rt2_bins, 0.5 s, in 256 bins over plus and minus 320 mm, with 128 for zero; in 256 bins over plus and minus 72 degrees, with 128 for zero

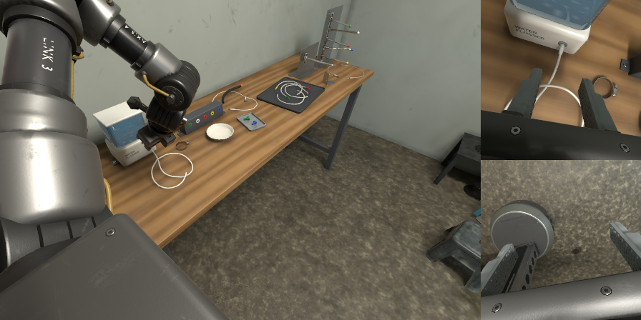R 364 -433 1106, 0 0 -100, 0 -100 0, 110. L 369 607 901, 6 63 -78, 100 1 8, 45. Base. Head 40 43. Camera 114 54 1340, 56 47 -68, 64 -76 0

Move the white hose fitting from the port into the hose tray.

0 128 128 128 128 128 128 0 128 134 114 136 135 125 158 128 128 128 128 128
